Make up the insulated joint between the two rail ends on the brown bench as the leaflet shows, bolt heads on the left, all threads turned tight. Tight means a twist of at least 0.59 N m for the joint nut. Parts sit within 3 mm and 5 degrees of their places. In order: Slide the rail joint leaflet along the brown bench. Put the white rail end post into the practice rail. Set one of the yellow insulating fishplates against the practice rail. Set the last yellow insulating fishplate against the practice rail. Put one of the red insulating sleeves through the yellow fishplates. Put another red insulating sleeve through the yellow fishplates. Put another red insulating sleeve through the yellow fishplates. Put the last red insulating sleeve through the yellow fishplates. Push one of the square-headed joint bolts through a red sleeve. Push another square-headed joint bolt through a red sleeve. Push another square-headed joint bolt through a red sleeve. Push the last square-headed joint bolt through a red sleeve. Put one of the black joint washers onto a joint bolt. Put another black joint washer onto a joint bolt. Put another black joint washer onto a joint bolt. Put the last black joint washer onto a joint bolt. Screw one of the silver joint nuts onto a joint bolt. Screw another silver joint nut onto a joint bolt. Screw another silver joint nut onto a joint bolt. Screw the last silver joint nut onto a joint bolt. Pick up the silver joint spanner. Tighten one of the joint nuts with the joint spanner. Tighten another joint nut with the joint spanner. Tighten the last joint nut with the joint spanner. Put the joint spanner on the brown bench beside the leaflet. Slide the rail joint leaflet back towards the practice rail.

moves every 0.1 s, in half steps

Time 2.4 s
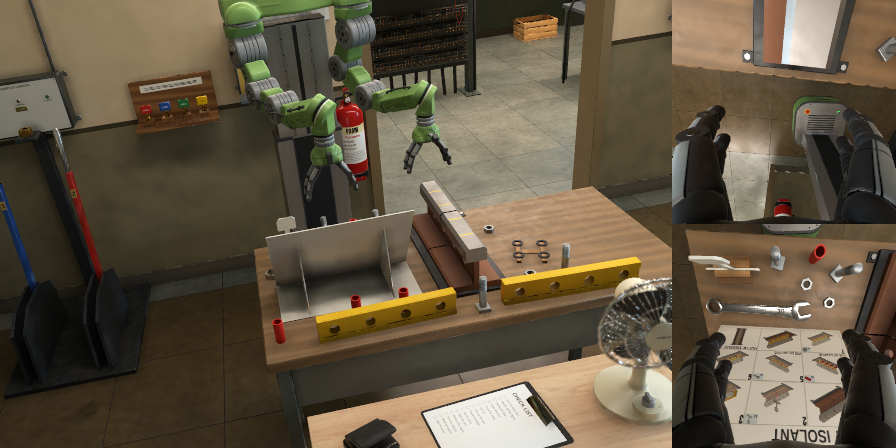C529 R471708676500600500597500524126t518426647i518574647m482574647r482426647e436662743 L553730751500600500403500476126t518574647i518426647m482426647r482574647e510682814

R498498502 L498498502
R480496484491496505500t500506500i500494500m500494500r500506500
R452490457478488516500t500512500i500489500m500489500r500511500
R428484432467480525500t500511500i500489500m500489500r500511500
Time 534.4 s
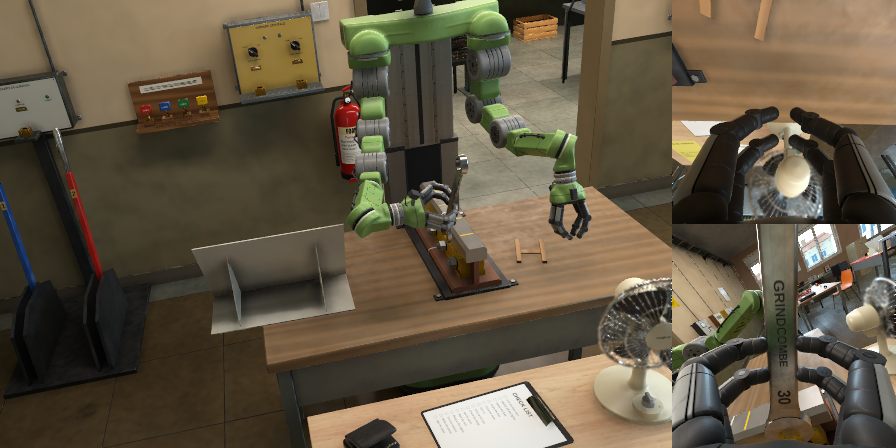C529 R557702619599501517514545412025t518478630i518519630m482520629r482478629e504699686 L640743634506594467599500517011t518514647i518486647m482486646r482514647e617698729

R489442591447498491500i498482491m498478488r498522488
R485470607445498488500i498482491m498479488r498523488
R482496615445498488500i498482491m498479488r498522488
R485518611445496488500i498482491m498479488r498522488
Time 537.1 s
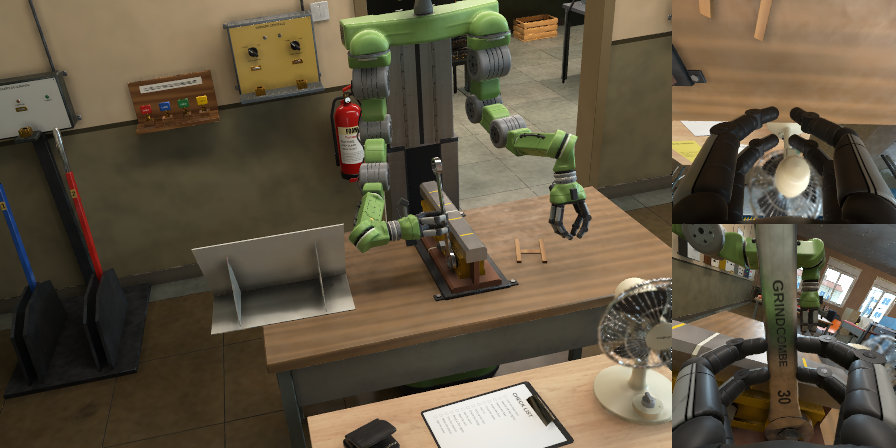C529 R555731649599499517516467407025t518477630i518518630m482519629r482477629e506720715 L641743634506594467599500517011t518514647i518486647m482486646r482514647e617698728

R502488482520502504500i498482491m498479488r498522488
R504488478522502504500t500512494i498483491m498479488r498523488
R504490478518500504500i498483491m498479488r498523488
R504490482514500503500t501513494i498483491m498478488r498523487
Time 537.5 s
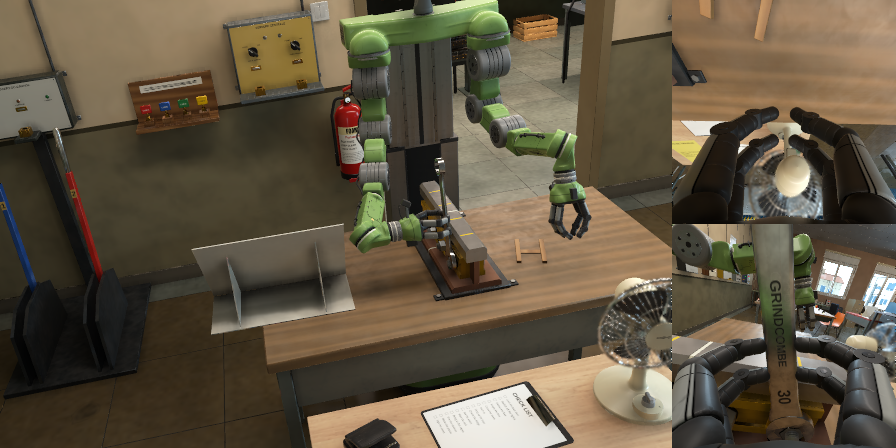C529 R556729646599499517516479404025t518477630i518518629m482519629r482477629e505718711 L641743634506594467599500517011t518514647i518486647m482486646r482514647e617698728

R501494490i498483491m498478488r498524487
Rt500514493i498483490m498478487r498524486
Ri498482489m498477486r498525485
Rt499515493i498481489m498477486r498526485
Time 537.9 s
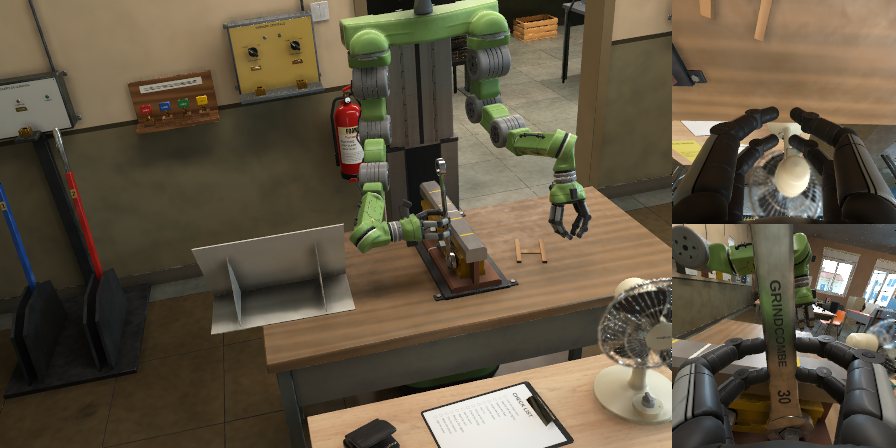C529 R556729645599500516516481403025t518477629i518517629m482519629r482477629e505718710 L641743634506594467599500517011t518514647i518486647m482486646r482514647e617698728

Rt500515493i498481489m498477486r498526485
Ri498481489m498477486r498525485
R501494494504500500500i498482489m498477486r498525485
R501494488510500503500i498482490m498477487r498525486
R502492484514500503500t500514493i498482490m498478487r498525486
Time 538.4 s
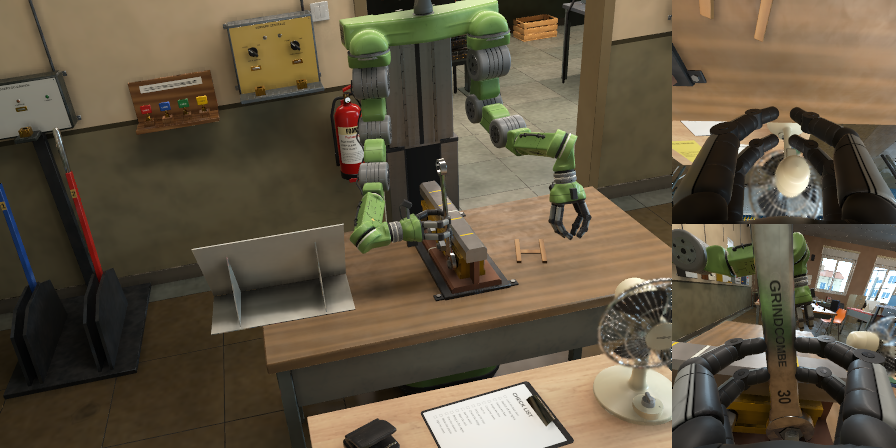C529 R556729644599500516516485403025t518477630i518517629m482519629r482477629e505718709 L641743634506594467599500517011t518514647i518486647m482486646r482514647e617698728

R504492482516500504500i498482490m498478487r498525486
R504494484512500501500i498482490m498478487r498525486
R501494488508500501500i498483490m498478487r498525486
Ri498482490m498478487r498525486
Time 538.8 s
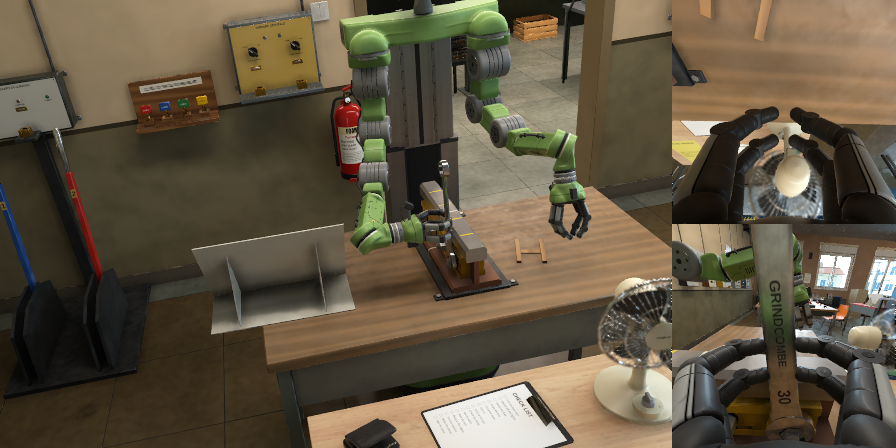C529 R557729642599499517517491402025t518476630i518517629m482519629r482477629e505717707 L641743634506594467599500517011t518514647i518486647m482486646r482514647e617698728

Ri498482490m498478487r498525486
R500496496i498482490m498478487r498525486
Ri498482490m498478487r498525486
Ri498482490m498478487r498525486
Ri498482490m498478487r498525486
Ri497482490m498478487r498525486
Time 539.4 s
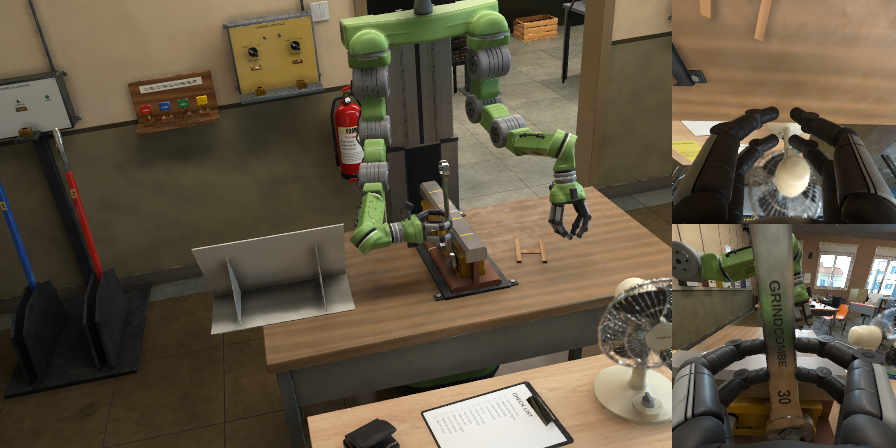C529 R557729642599499517516491402025t518476630i518517629m482519629r482477629e505717707 L641743634506594467599500517011t518514647i518486647m482486646r482514647e617698728

Ri497482490m498478487r498525486
Ri497482490m498478487r498525486
Ri497482490m498478487r498525486
Ri497482490m498478487r498525486
R500496498i497482490m497478487r498525486
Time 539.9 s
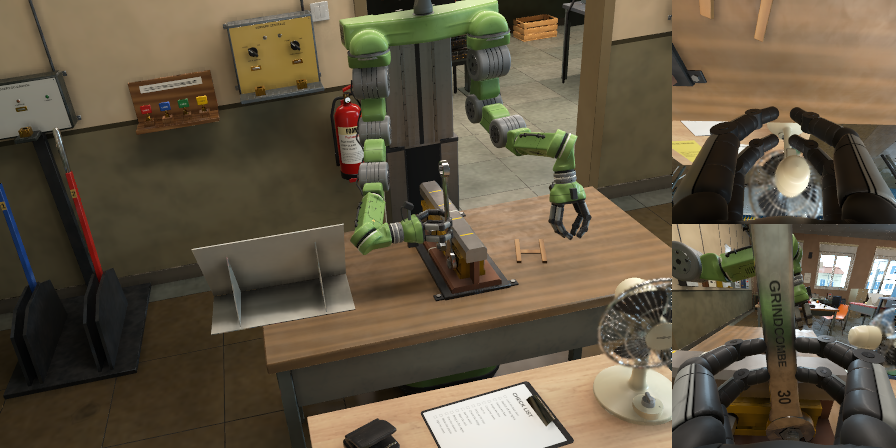C529 R557729642599499517516491402025t518476630i518517629m482519629r482477629e505717707 L641743634506594467599500517011t518514647i518486647m482486646r482514647e617698728

R498496502496500500500i497482490m497478487r497525486
R497496506492500499500i497482490m497478487r497525486
R499494508t501514493i497482490m497478487r497525486
R499488508i497482490m497478487r497525486
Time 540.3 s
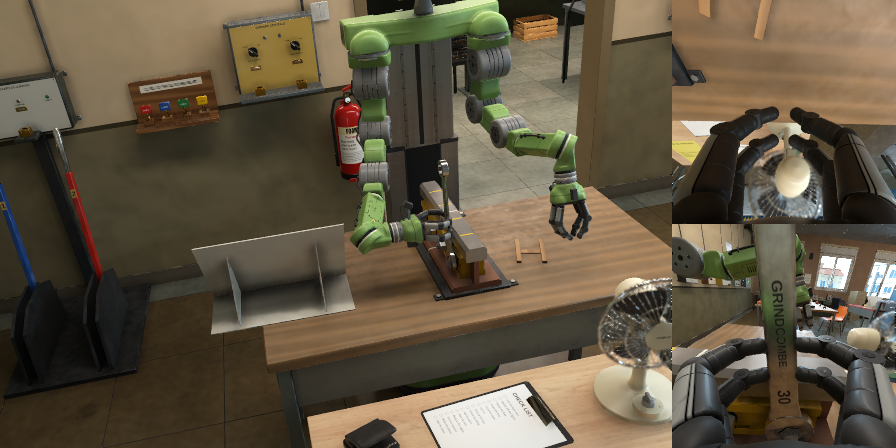C529 R557729643599500516516488402025t519477629i518518629m482519629r482477629e505717708 L641743634506594467599500517011t518514647i518486647m482486646r482514647e617698728

R499478510i497482490m497478487r497525486
R496466516t500513494i497481490m497478487r497525486
R496458520i497481490m497478487r497525486
R496454522i497481490m497477487r497525486
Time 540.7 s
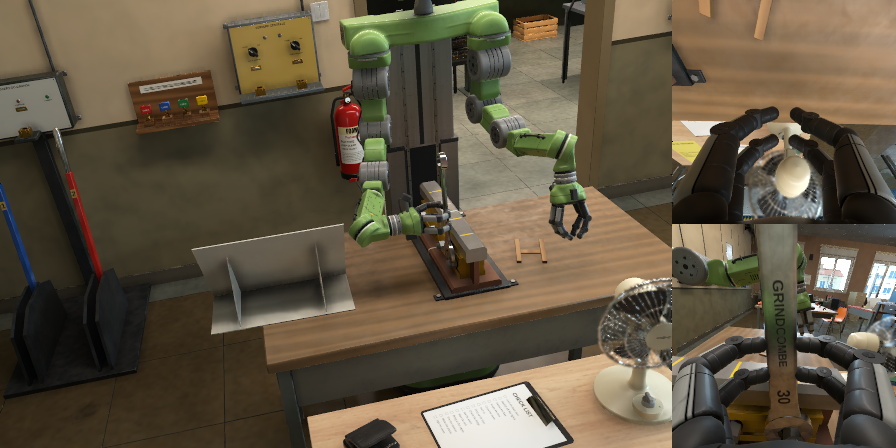C529 R556722645599500516516488402025t519477629i518518630m482519629r482477629e506717711 L641743634506594467599500517011t518514647i518486647m482486646r482514647e617698729

R498460520i497481489m497478487r497525486
R497462514i497481489m497478487r497525486
R485448505i497481489m497478487r497525486
R476428500i497481489m497478487r497525486
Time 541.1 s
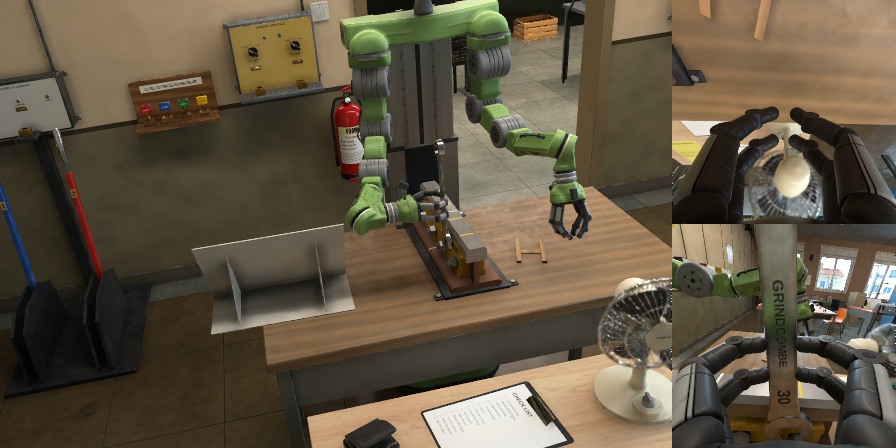C529 R554713647599500516516488402025t519477629i518518629m482519629r482477629e505716713 L641743634506594467599500517011t518514647i518486647m482486646r482514647e617698728

R480420500i497481489m497478487r498525486
R492426503i497481489m498478487r498525486
R500454504i497481489m498478487r498525486
Ri497481489m498478487r498525486
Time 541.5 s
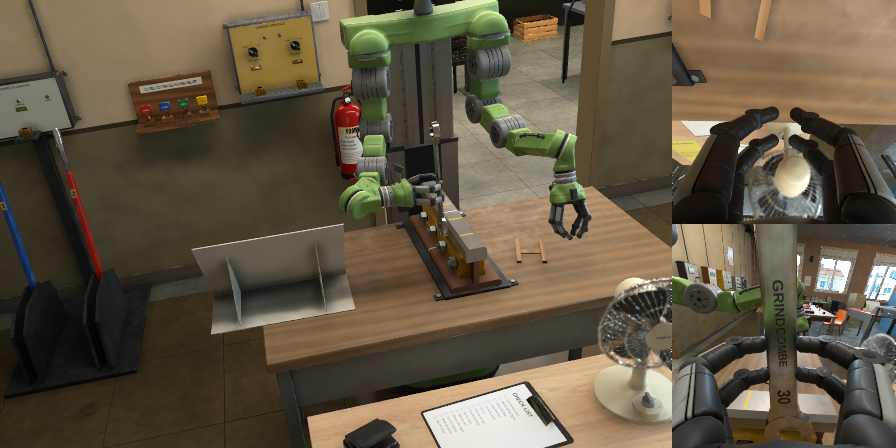C529 R552701647599500516516488402025t519477629i518518629m482519629r482477629e504713712 L641743634506594467599500517011t518514647i518486647m482486646r482514647e617698728

R502496502i497481489m498478487r498525486
Ri497481489m498478487r498525486
Ri498481489m498478487r498525486 B500499500
Ri498481489m498478487r498525486 B495495500
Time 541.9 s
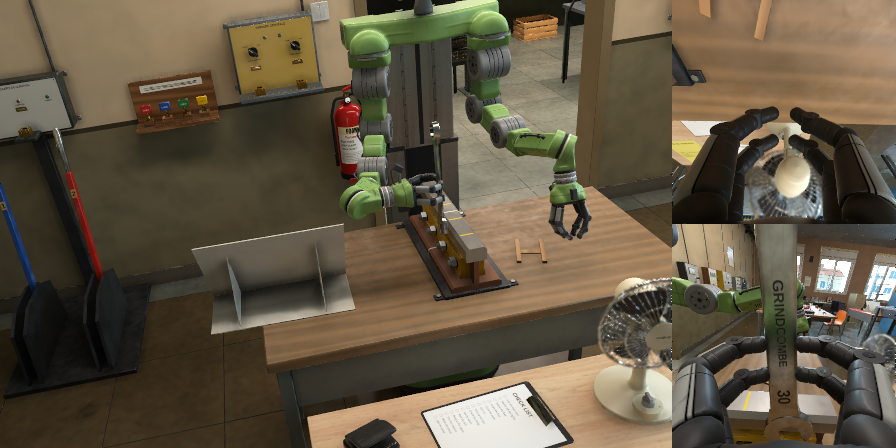C529 R552701647599500517516488402025t519477629i518518629m482519629r482477629e504713712 L640743634506594467599500517011t518514647i518486647m482486646r482514647e617698728

Ri498481489m498478487r498525486 B485487500
Ri498481489m498478487r498525486 B474479499
Ri498481489m498478487r498525486 B465471499
Ri498481489m498478487r498525486 B457464499
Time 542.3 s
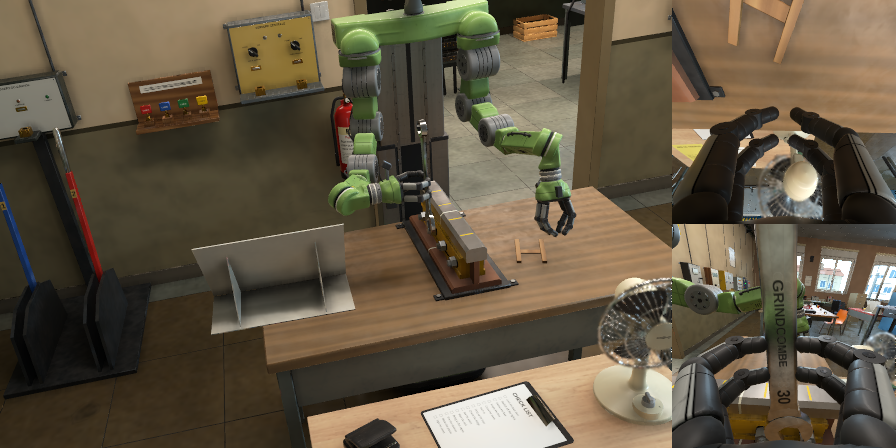C529 R542701656599500516516488402025t519477629i518518629m482519629r482477629e495713720 L630743643506594467599500517011t518514647i518486647m482486646r482514647e608698736

Ri498481489m498478487r498525486 B451459499
Ri498481489m498478487r498525486 B448458498
Ri498481489m498478487r498525486 B448457498
Ri498481489m498478487r498525486 B450459499
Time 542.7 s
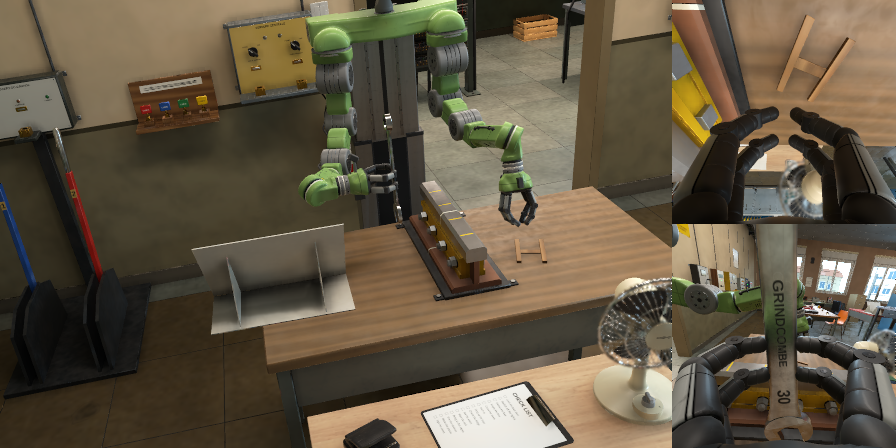C529 R519701675599499516516488402025t519477629i518518629m482519629r482477629e475713737 L608743661506594467599499516011t518514647i518486647m482486646r482514647e587698753

Ri498481489m498478487r498525486 B454462499
Ri498481489m498478487r498525486 B460467499
Ri498481489m498478487r498525486 B468473499
Ri498481489m498478487r498525486 B477481500
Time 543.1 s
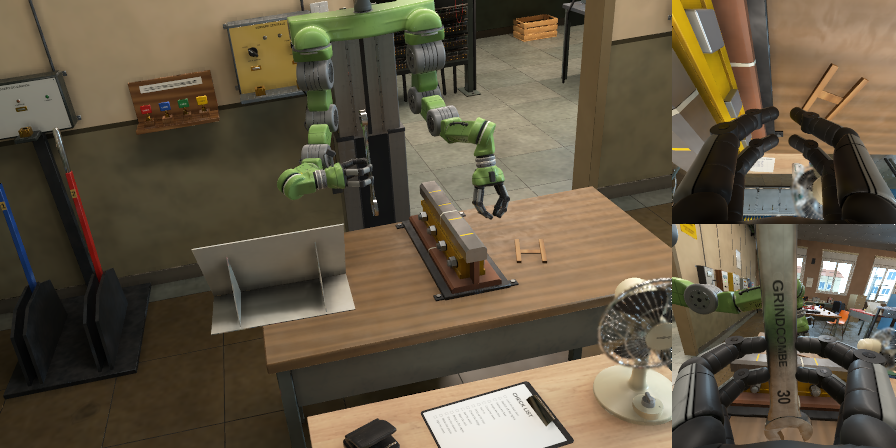C529 R503701688599499516515488402025t519477629i518518629m482519629r482477629e458713751 L592742674506594467599499516011t518514647i518486647m482486646r482514647e571698767

Ri498481489m498478487r498525486 B488490500
Ri498481489m498478487r498525486
Ri498481489m498478487r498525486
Ri498481489m498478487r498525486
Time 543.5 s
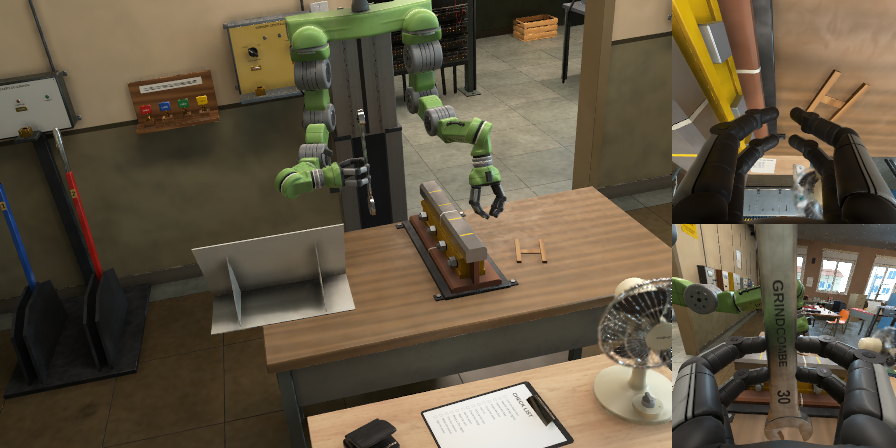C529 R503702689599500516516488402025t519477629i518518629m482519629r482477629e455713754 L591743675506594467599500516011t518514647i518486647m482486646r482514647e568698770

Ri498481489m498478487r498525486
Ri498481489m498478487r498525486
Ri498481489m498478487r498525486
Ri498481489m498478487r498525486
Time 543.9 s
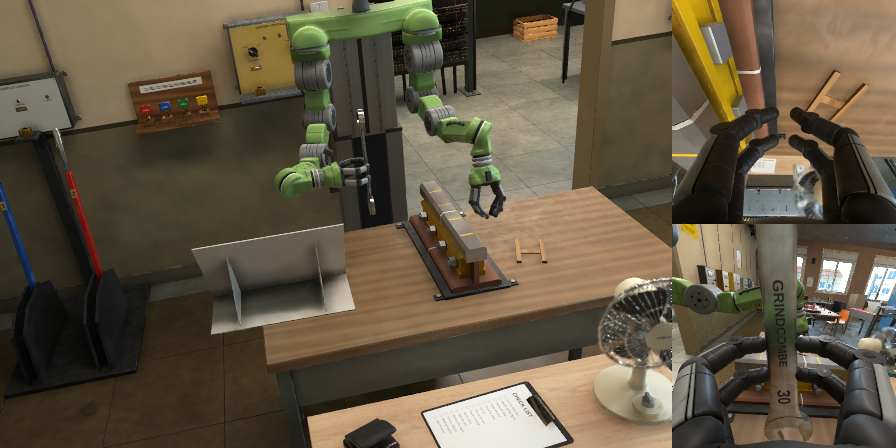C529 R502701689599499516515488402025t519477629i518518629m482519629r482477629e455713754 L591743676506594467599499516011t518514647i518486647m482486646r482514647e568698770

Ri498481489m498478487r498525486
Ri498481489m498478487r498525486
Ri498481489m498478487r498525486
R505500509i498481489m498478487r498525486 L504498504
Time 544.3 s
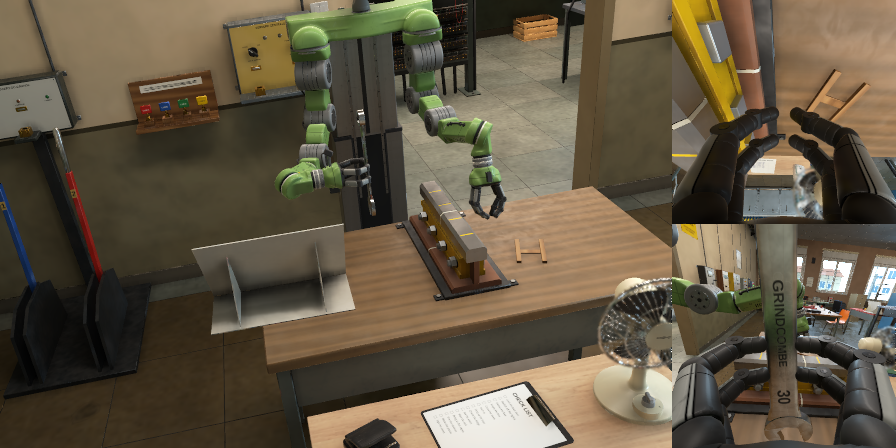C529 R503701689599500516516488402025t519477629i518518629m482519629r482477629e455713754 L591743675506594467599500516011t518514647i518486647m482486646r482514647e568698770

R521508530494496499500i498481489m498478487r498525486 L511496507
R543518553488494501500i498481489m498478487r498525486 L523496508
R563526571481490504500i498481489m498478487r498525486 L535496510
R574530580475490506500i498481489m498478487r498525486 L547496513
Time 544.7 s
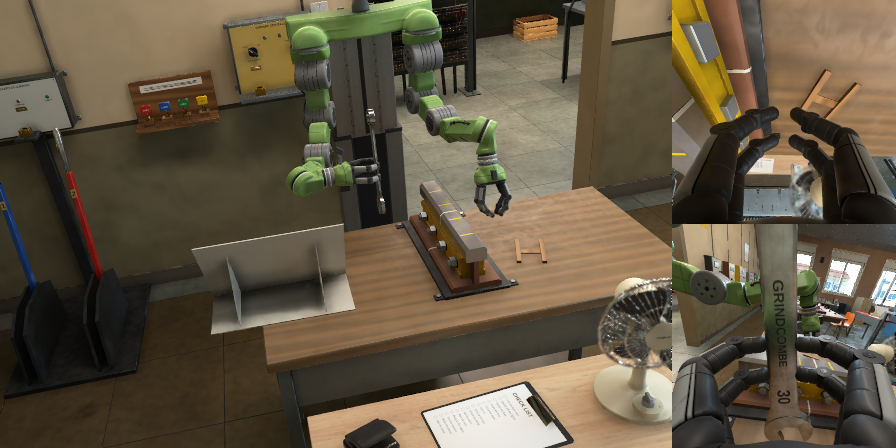C529 R512706700598503520520479404025t519477629i518518629m482519629r482477629e458716761 L596742676506594467599500516011t518514647i518486647m482486646r482514647e569698770

R578532584474488499500i498481489m498478488r498525486 L553496513
R576536584473490493500i498481489m498478488r498525486 L557496514
R570540585471490489500i498481489m498478487r498525486 L557496514
R563542589469494485500i498481489m498478487r498525486 L557496516
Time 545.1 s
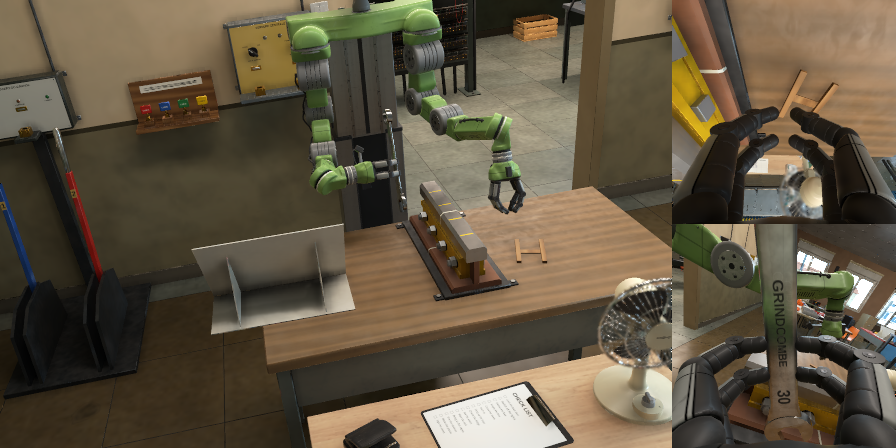C529 R527714717596503526525460412025t519477629i518518629m482519629r482477629e462721775 L608742679505594467599500516011t518514647i518486647m482486646r482514647e573698770

R555544588472500479500i498481489m498478487r498525486 L557494516498498500500
R546544587476508477500i498481489m498478487r498525486 L555494514
R531542588477514486500i498481489m498478487r498525486 L549496511
R520540584480516496500i498481489m498478487r498525486 L541496510
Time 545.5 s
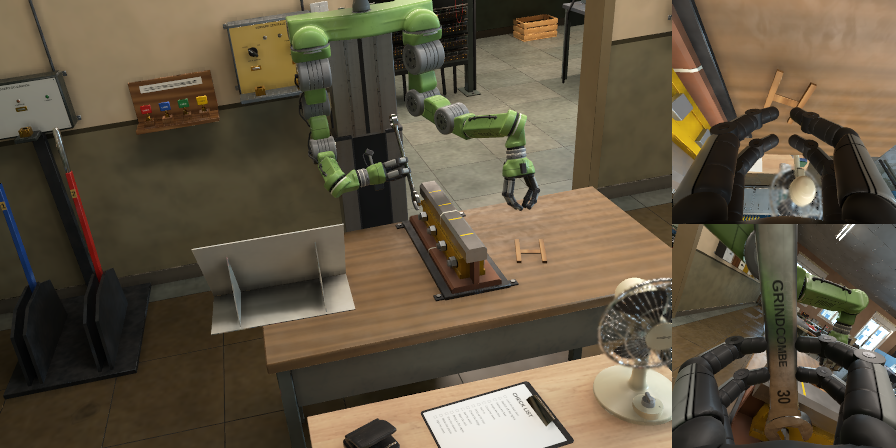C529 R536722732598495522515444418025t519477629i518518629m482519629r482477629e460724795 L618742681505594466599500517011t518514647i518486647m482486646r482514647e578697769

R519540566485512505500i498481489m498478487r498525486 L531494509
R522536544491506507500i498481489m498478487r499525486 L521496508
R514520520i498481489m498478487r499525486
R503508506i498481489m499478487r499525486 L502500500
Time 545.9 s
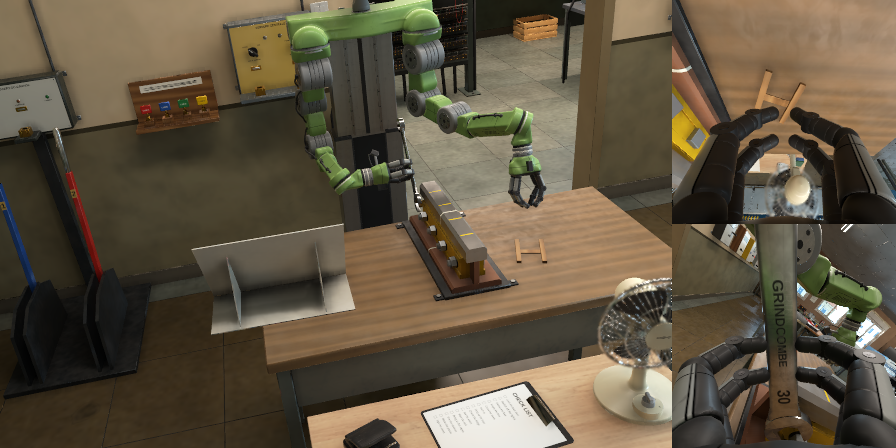C529 R540729742599500516513439422025t519477629i518518629m482519629r482477629e457723805 L623741682506594466599500517011t518514647i518486647m482486646r482514647e580696768

Ri498481489m499478487r499525486
Ri499481489m499478487r499525486
Ri499481489m499478487r499525486
Ri499481489m499478487r499525486
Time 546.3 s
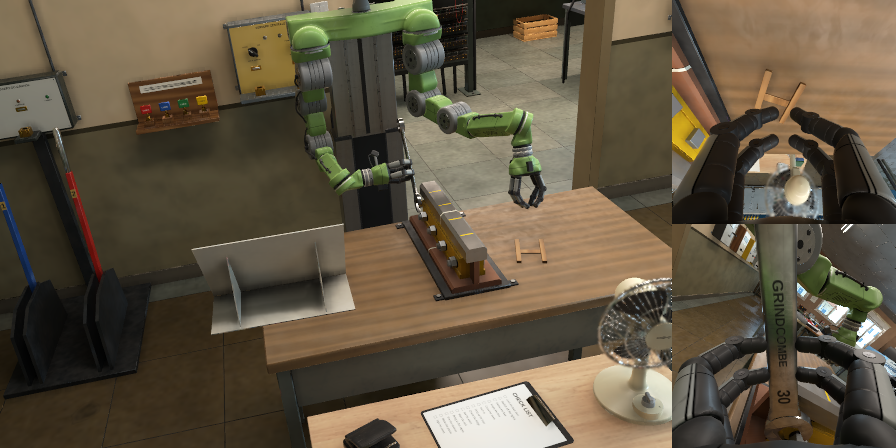C529 R540729742599500516513439422025t519477629i518518629m482519629r482477629e457723805 L623741682506594466599500517011t518514647i518486647m482486646r482514647e580696768

Ri499481489m499478487r499525486
Ri499481489m499478487r499525486
Ri499481489m499478487r499525486
Ri499481489m499478487r499525486
Ri499481489m499478488r499525486 L496498502
Ri499481489m499478488r499525486
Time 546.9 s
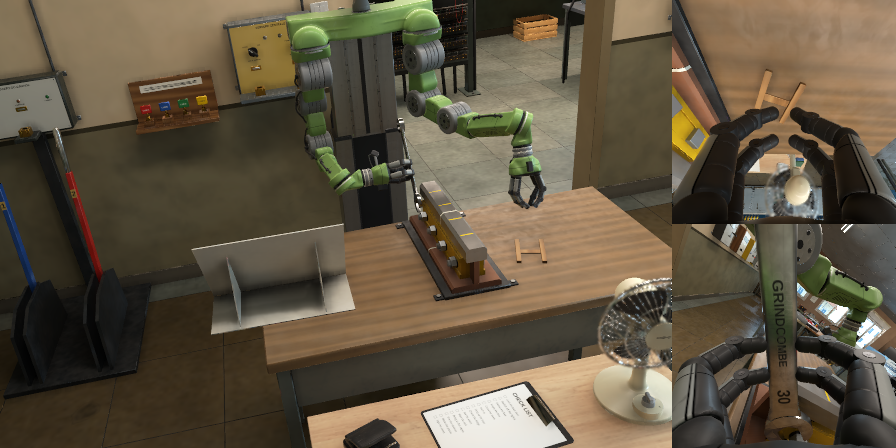C529 R540729742599500516513439422025t519477629i518518629m482519629r482477629e457723805 L623741682506594466599500517011t518514647i518486647m482486646r482514647e580696768

Ri499481489m499478488r499525486
Ri499481489m499478487r499525486
Ri499481489m499478487r499525486
hold
R499502494
R500508482
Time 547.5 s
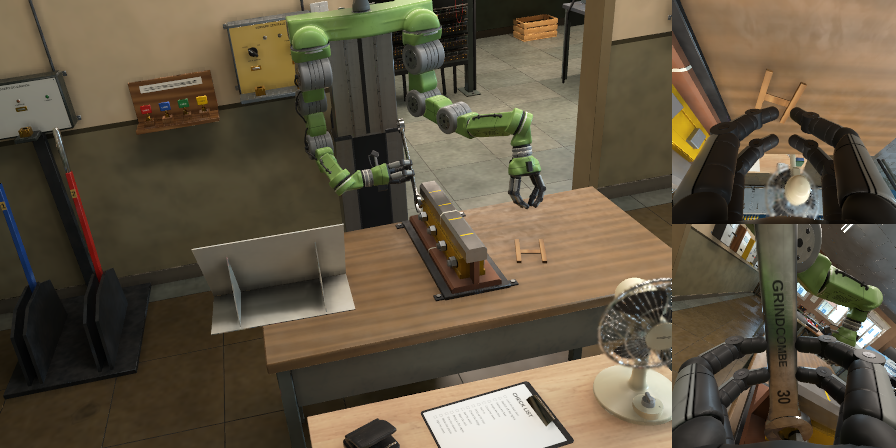C529 R540730741599500516513439422025t519477629i518518629m482519629r482477629e457723805 L623741682506594466599500517011t518514647i518486647m482486646r482514647e580696768

R501512474
R503516470 L498498502
R503518474
R502514478
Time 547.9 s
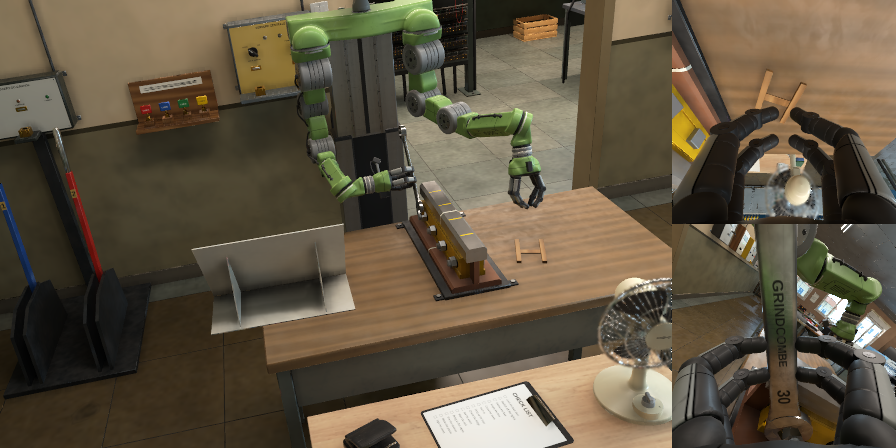C529 R541734735599499517513439422025t519477629i518518629m482519629r482477629e459725799 L623741682506594466599500517011t518514647i518486647m482486646r482514647e580696769

R502512484502500502500
R502510484
R502504484506500501500
R502492484514500501500
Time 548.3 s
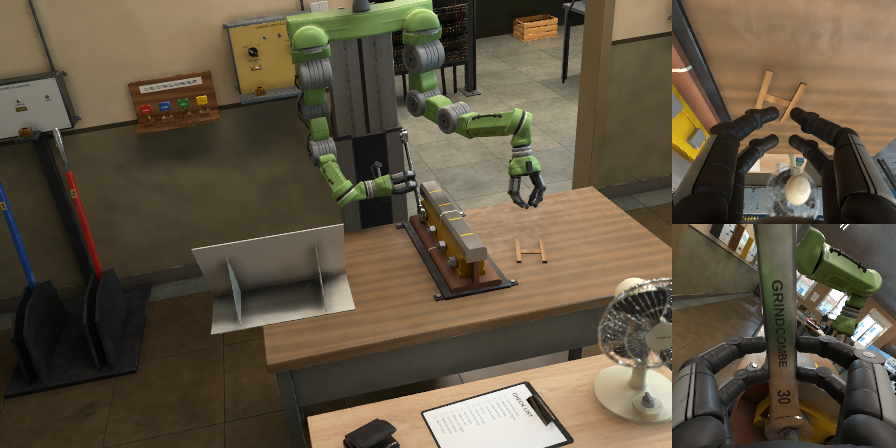C529 R541735731599499517513441420025t519477629i518518629m482519629r482477629e460726795 L623741682506594466599500517011t518514647i518486647m482486646r482514647e580696769

R502484482524500504500
R502480476527500507500
R503480470532502505500
R503480468534502505500
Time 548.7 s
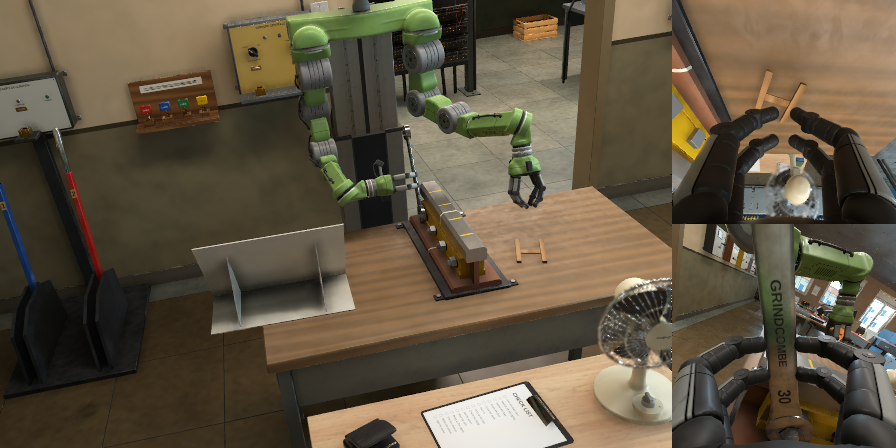C529 R542732726599500516515458410025t519477629i518518629m482519629r482477629e461725791 L623741682506594466599500517011t518514647i518486647m482486646r482514647e580696769

R503482466536500506500
R503486466534500505500
R503488468532500505500
R503490470528502505500
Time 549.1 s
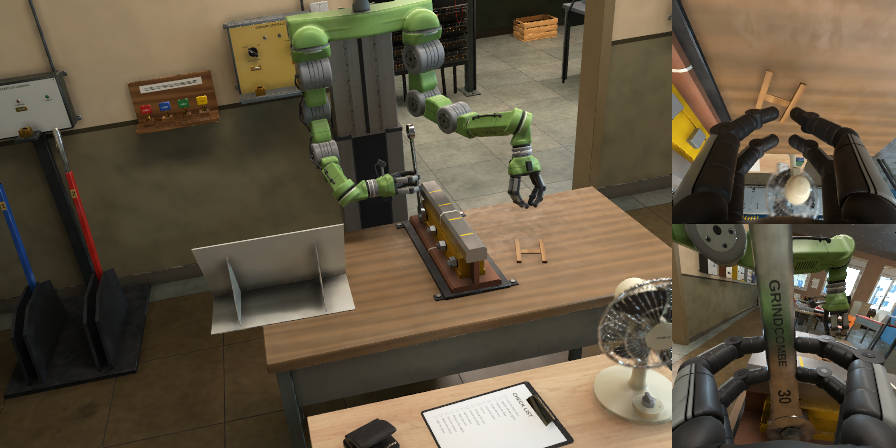C529 R543730721599500517516476404025t519477629i518517629m482519629r482477629e462725785 L623741682506594466599500517011t518514647i518486647m482486646r482514647e580696768

R503494474524502504500
R502496478520500504500
R500498484516500504500
hold
